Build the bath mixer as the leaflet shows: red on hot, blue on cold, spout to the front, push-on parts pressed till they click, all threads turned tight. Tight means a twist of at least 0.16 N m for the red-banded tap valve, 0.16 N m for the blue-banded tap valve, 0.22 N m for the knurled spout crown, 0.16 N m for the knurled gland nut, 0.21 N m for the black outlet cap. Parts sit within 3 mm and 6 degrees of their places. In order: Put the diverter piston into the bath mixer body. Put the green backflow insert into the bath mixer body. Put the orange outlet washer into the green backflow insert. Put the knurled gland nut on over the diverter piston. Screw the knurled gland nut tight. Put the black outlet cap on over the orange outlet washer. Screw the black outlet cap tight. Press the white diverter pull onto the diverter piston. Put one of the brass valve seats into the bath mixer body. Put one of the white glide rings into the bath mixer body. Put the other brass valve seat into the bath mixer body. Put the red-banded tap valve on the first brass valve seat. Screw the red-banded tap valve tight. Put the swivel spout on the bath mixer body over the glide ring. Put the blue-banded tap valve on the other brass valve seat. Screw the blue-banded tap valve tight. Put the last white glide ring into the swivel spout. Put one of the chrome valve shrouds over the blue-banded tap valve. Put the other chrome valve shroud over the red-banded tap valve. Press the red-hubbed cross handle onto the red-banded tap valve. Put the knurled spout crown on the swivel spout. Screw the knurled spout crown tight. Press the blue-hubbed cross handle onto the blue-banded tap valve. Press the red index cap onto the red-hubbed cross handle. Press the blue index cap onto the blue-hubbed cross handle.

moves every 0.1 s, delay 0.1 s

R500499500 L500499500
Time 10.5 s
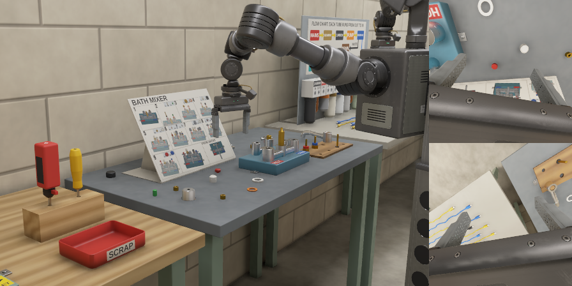C512 R687531794500600500417500445110e742457764 L516574651500600500416500445110e531486594

R500496500 L500496500
R500489500e500491500 L500489500e500490500
R500481500e500482500 L500480500e500482500
R500476500e500478500 L501476500e500478500
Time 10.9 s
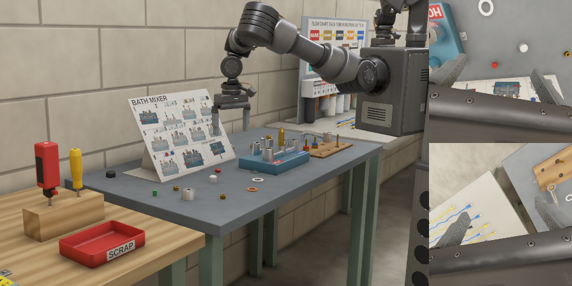C512 R687527794500600500417500445110e742456764 L516571651500600500417500445110e531485594

R501478500e500479500 L501478499e500479500
R500483500e501482501 L500483500e499482500
R500491500e501490501
R500498500 L500498500
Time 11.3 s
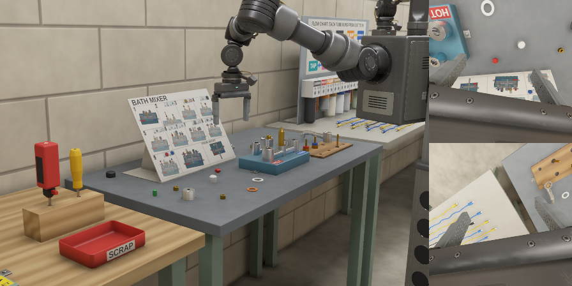C512 R687519794500600500417500445110e742447764 L516563651500600500417500445110e531476594

hold
hold
hold
B500500498
B500500493
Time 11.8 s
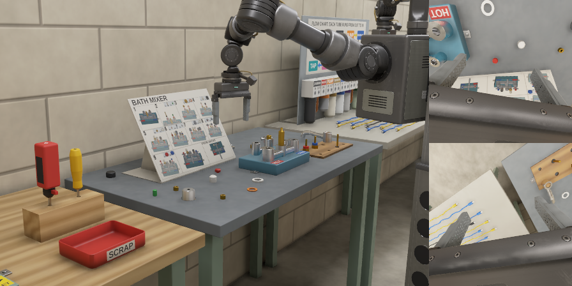C512 R687519794500600500417500445110e742446764 L516563650500600500417500445110e531475594

B500500485
B500500476
L501498501 B500500467
R502499500 L501498502 B500500459
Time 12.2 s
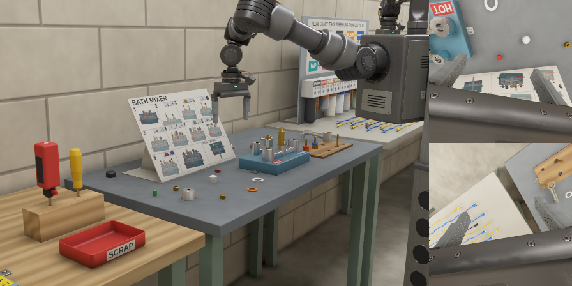C512 R693519793500600500414500448110e747446761 L516563657500600500414500448110e529475600

B500500452
B500500445
R501499500 B500500440
B500500434
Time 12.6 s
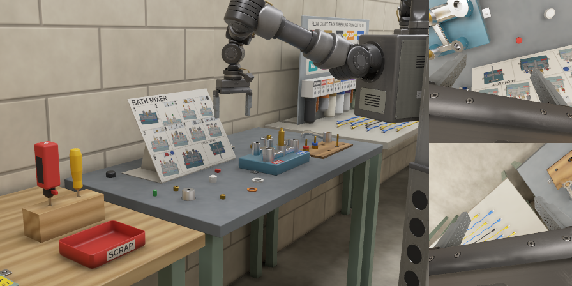C512 R713519789500600500408500461110e762446750 L519563680500600500408500461110e523475622

B500500430
L501499501 B500500426
R501499500 B500500423
B500500420
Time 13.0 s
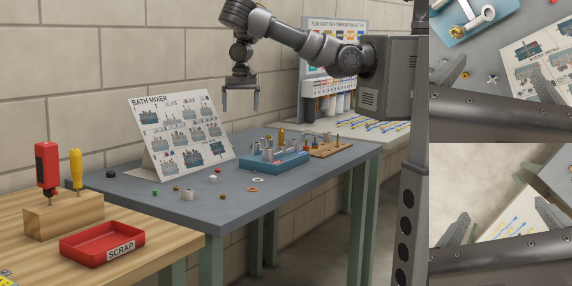C512 R742519778500600500402500481110e782446729 L529563712500600500402500482110e520475655

B500500419
B500500418
B500500419
B500500422
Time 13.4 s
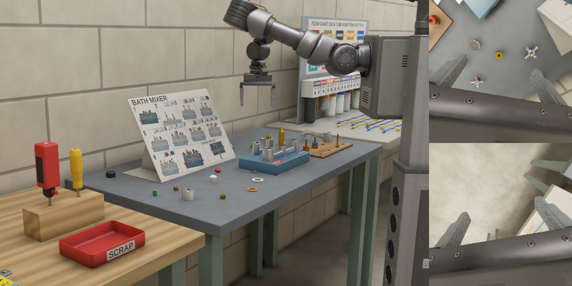C512 R772519757500600500400500507110e798446699 L549563747500600500400500507110e526475693

B500500424
B500500426
B500500431
B500500437
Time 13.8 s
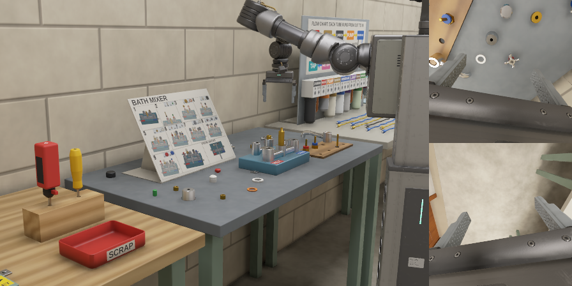C512 R796519728500600500405500532110e807446662 L579563776500600500405500532110e545475734

B500500443
B500500448
L499499500 B500500454
B500500462
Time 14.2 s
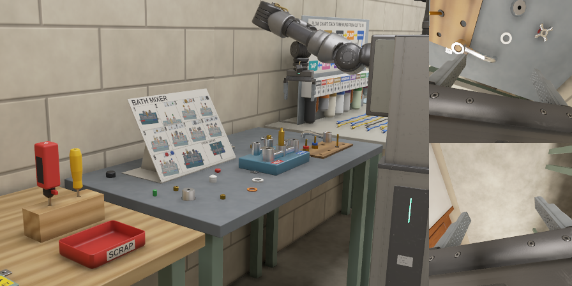C512 R808519706500600500412500548110e807446641 L602563791500600500412500548110e560475753

L499498499 B500500471
R499498501 B500500479
B500500487
R498499501 L498500500 B499500495
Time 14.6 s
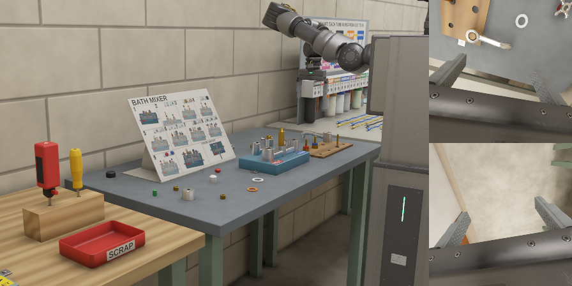C512 R812519695500600500416500555110e806446633 L613563796500600500416500555110e566475760

R499499501 B491500499
B478500501
B464500501
B454500501
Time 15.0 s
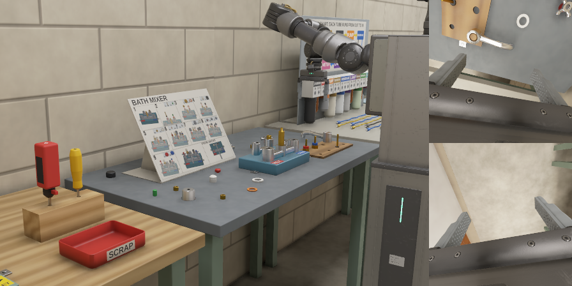C512 R809520691499600499417500555110e801446625 L611564792500600499417500556110e562475754

B445500500
B441500500
B442500500
B447500500
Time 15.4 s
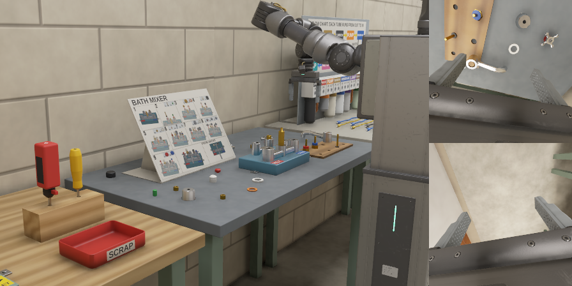C512 R795519669500600500417500555110e787446604 L596563770500600500417500556110e548475733

B455500500
B466500500
B479500500
B492500501
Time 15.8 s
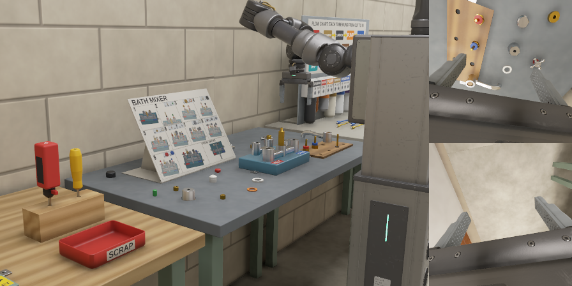C512 R785519654500600500417500555110e779446592 L587563756500600500417500556110e540475721

B500500505
B502500512
B501500519
B500500527
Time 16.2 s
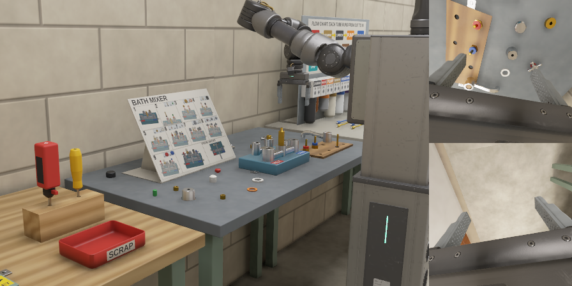C512 R784520657500600500415500553110e779446595 L583563754500600500416500554110e536475716

R497497498 L497498497 B499500533
B499500540
R500500502 B500500546
B501500552
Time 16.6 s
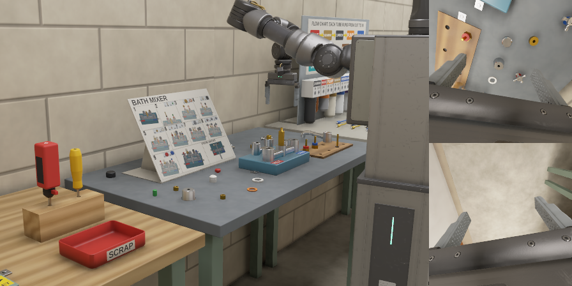C512 R777519671500600500410500544110e779446611 L567563745500600500410500544110e524475702

R500499501 B500500557
L499499500 B500500562
B500500567
L499499498 B500500572
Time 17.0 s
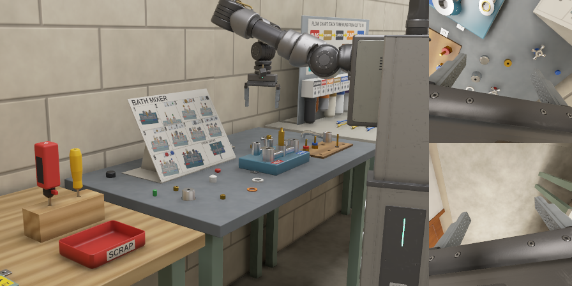C512 R766520691500600500404500529110e778446629 L547563732500600500405500530110e512475684

R500499501 B500500575
B500500577
B500500579
B500500581
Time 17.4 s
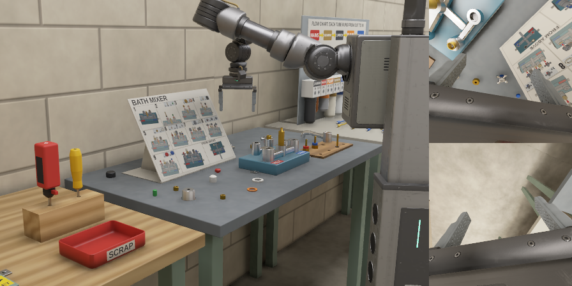C512 R744519716500600500400500507110e770446659 L521563705500600500400500507110e498476651

B500500584
B500500584
B500500582
B500500582
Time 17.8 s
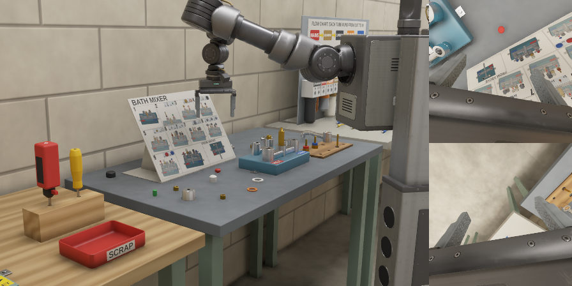C512 R710519739500600500402500478110e748446695 L499563666500600500402500479110e493476603

R500499499 B500500580
B500500578
B500500575
B500500572
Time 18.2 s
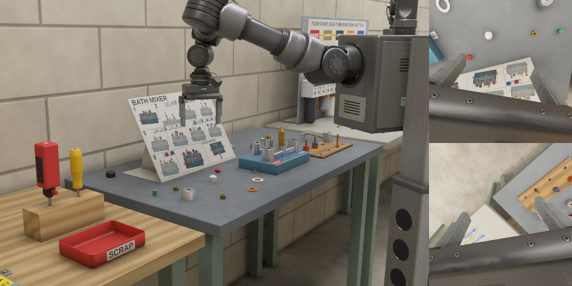C512 R676519750500600500410500455110e725446716 L490563628500600500410500456110e499476566

B500500568
L500498500 B500500563
B500500557
B500500552
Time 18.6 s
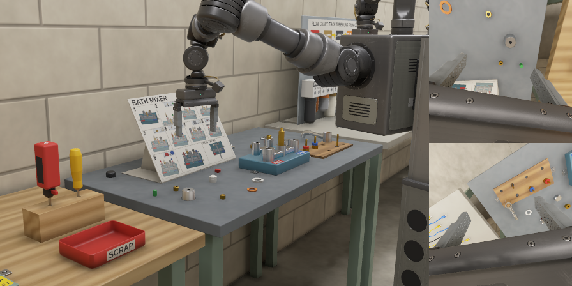C512 R647519753500600500421500438110e702446729 L489563596500600500421500438110e510476538

R501499501 B500500546
L500499501 B500500540
R501499500 B500500534
R502499500 B500500527
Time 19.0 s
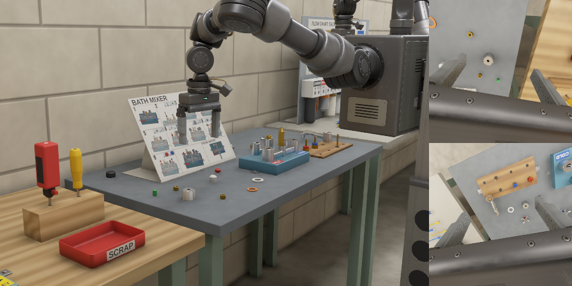C512 R629519752500600500430500429110e690446734 L492563577500600500429500429110e518476524

B500500520
L501498501 B500500512
R501499501 L500498502 B500500505
hold
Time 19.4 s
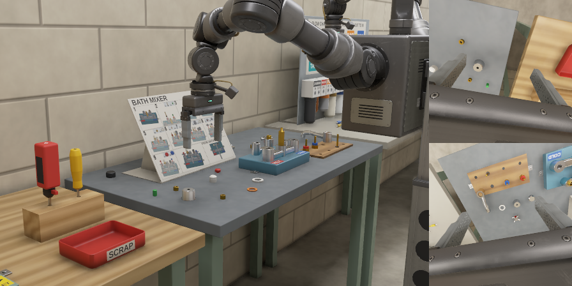C512 R620519751500600500434500425110e682446737 L494563567500600500434500425110e524475516

hold
hold
hold
hold
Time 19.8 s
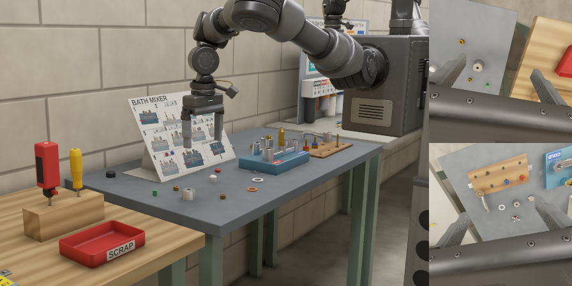C512 R620519751500600500434500424110e682446737 L494563567500600500434500425110e524475517

hold
L500499500501500500500
L500500500502500500500
L499501500503500500500
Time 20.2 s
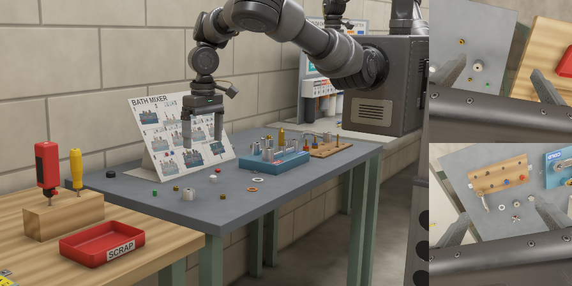C512 R620519751500600500434500425110e682446737 L494563567500600501434501425110e524476516

L498502500504500500500
L498502500505501500500e504507492
L498503502506501500500
L499504503506501500500
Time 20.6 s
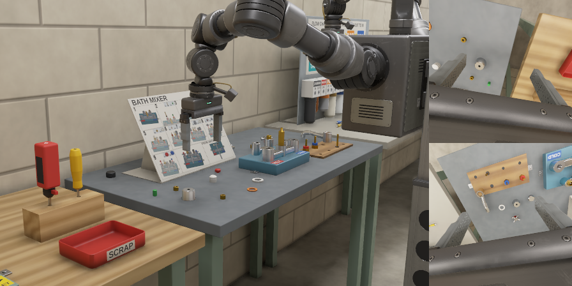C512 R620519751500600500434500425110e682446737 L494564567500600506434505425110e525479513

L498505505507502501500e504516488
L497506506509502501500e505519487
L497507509510503500500
L498507512510504500500
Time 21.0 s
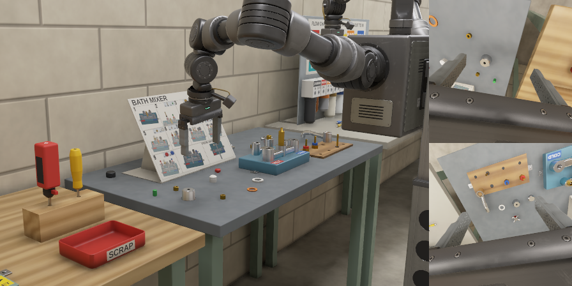C512 R620519751500600500434500425110e682446737 L493567570500598519432514428110e527488506

L497508516511504501500e501528490
L497508521512505502500e499532493
L497507525512507502500e497533495
L497506529513508502500e495532500
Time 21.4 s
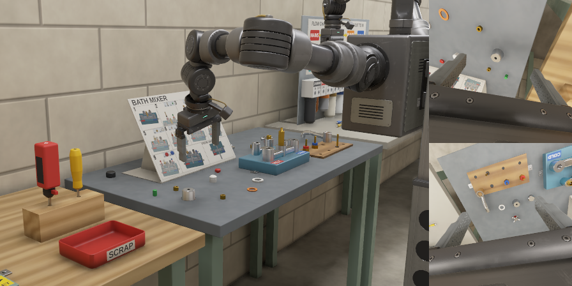C512 R621519751500600500434500425110e682446737 L492570576501594534427524436110e527498503

L496505535513509503500e492531504
L497503540513510503500e489531509
L499502545513511503500e486531513
L502499549513512504500e483527517
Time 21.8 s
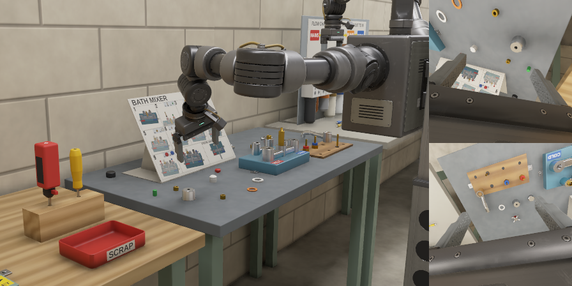C512 R620519751500600500434500425110e682446737 L491573593505585553417533454110e522516507

L506495554512513503500e480524524
L512492558512514502500e478522529
L518489560511515501500e477516533
L526487560509516500500e476512538
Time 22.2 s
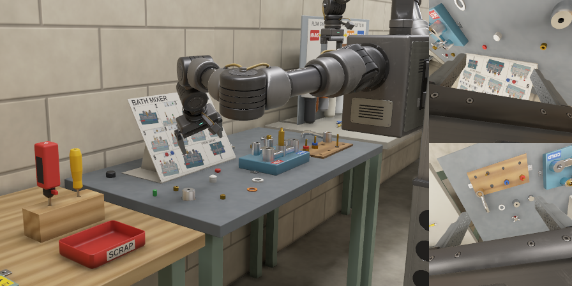C512 R620519751500600500434500425110e682446737 L494572614513576564410536475110e515523516

L533484559507518499500e474505544
L538483556505518498500e475498547
L540482551502518499500e476492551
L542481546500519501500e479483552
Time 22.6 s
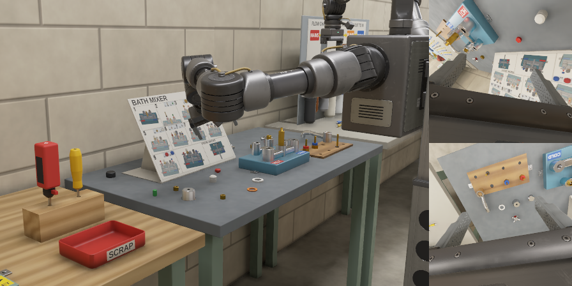C512 R620519751500600500434500425110e682446737 L508566639531568566408539503110e505526534

L542480539499519503500e483476550
L540481532497518504500e488470549
L537483525496517505500e491467547
Re500499500 L533485520494516507500e495461546
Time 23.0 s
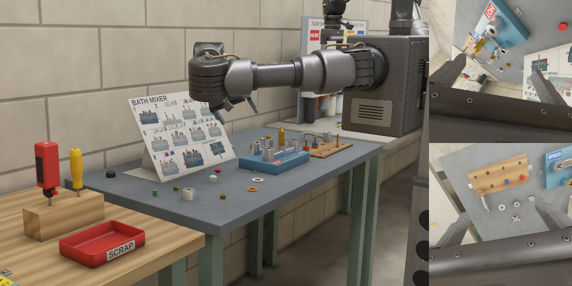C512 R620519751500600500434500425110e682446737 L528558658547572552412535531110e497512562

L529488514493514509500e500457542
L523489509492512510500e505454538
L518489505492511511500e509452535
L513491502492510512500e513453532
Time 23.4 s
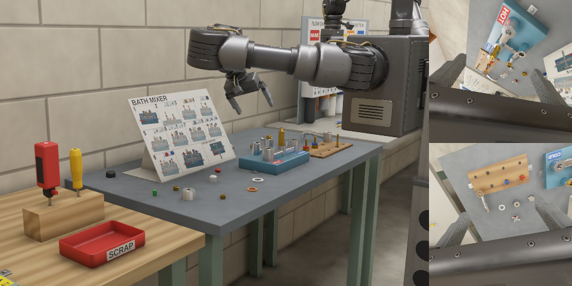C512 R620519751500600500434500425110e682446737 L540553663545583534415527545110e499493579

L509491499491508512500e516454528
L504491497491506512500e519455525
L500491495492505512500e521458521
L497491494492503512500e522461518
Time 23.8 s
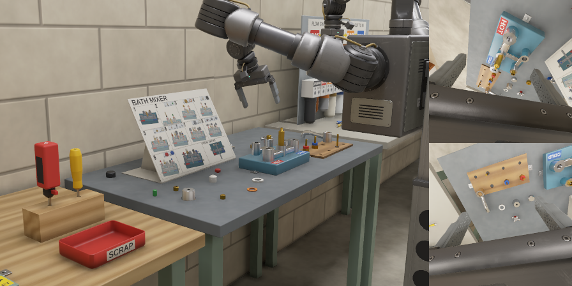C512 R620519751500600500434500425110e682446737 L543550663533592520416519552110e504478588

L495491493493502512500e523464515
L493491493493501511500e523467512
L492491493494501510500e523471511
L492490494495500509500e521475508
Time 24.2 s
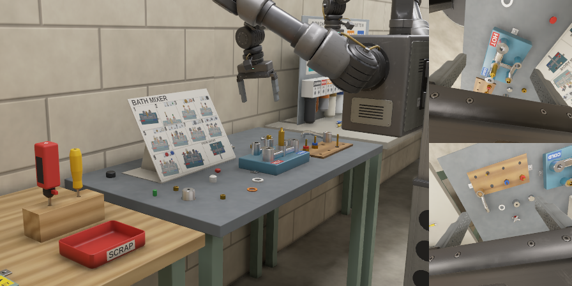C512 R621519751500600500434500425110e682446737 L540546660515599508416509553110e517459595

L492491494495499508500e519479507
L493492494496499507500e516482505
L494493495497500506500e513486504
L495494496498500504500e510490503
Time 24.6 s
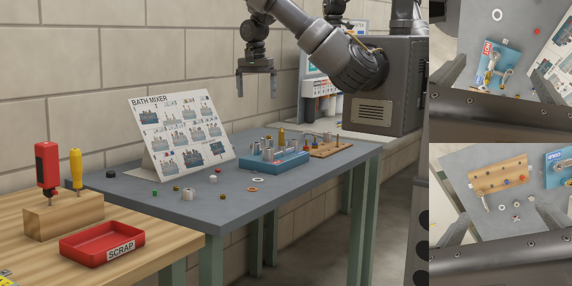C512 R621519751500600500434500425110e682446737 L537543658505600502415503552110e522452597

L497496498499499503500e507493502
L498497499
hold
hold
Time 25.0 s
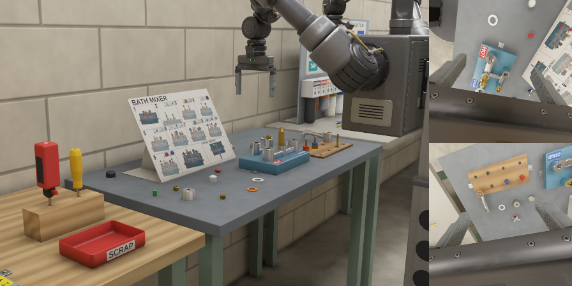C512 R621519751500600500434500425110e682446737 L536542657500600500414500551110e526449597

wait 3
L501498500
hold
hold
R502511501500498500460 L492507494499500500460
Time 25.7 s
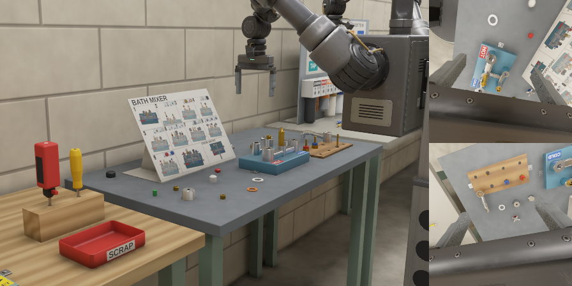C512 R621519751500600500434500425110e682446737 L536541657500600500414500551110e526449597

R505524503500495500460 L483515488499500500460
R507537505500493500460 L474522482500499500460
R509546507500491500460 L468526477500499500460
R511551507500490500460 L463526474500499500460e474527477
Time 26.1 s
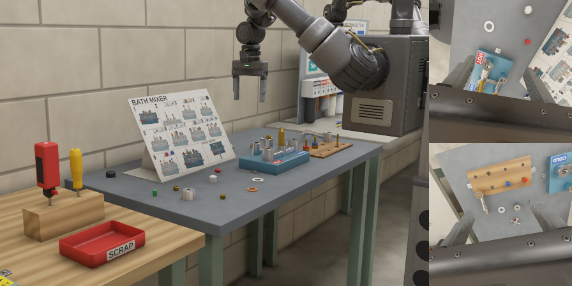C512 R623529752500600500439500420089e684451742 L529547652500600500414500551076e521453594

R513550507500490500460e508533522 L463524474500499500467e473532474
R514550507500491500466e508535521 L462523473e476531473
R513551508500491500500e507538521 L461522472500499500500
R513551508500490500500e506539519 L461521472e485525475
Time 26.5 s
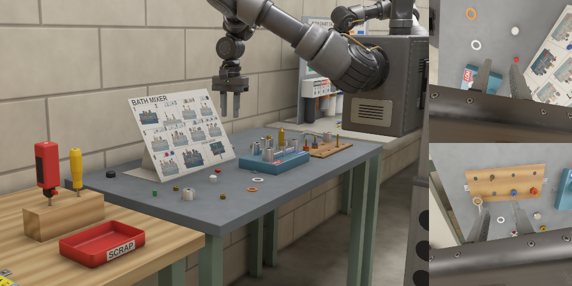C512 R628552755500600500452500412031e687466751 L513559641500600500413500550032e510466583

R512551507501490500500e506541517 L461520473500499501500e486527475
R510550506501490500500e504540515 L461520473500498501500
R508548504500491500500e503539513 L460520472
R505539503500494500500e501531509 L460520472e492522482
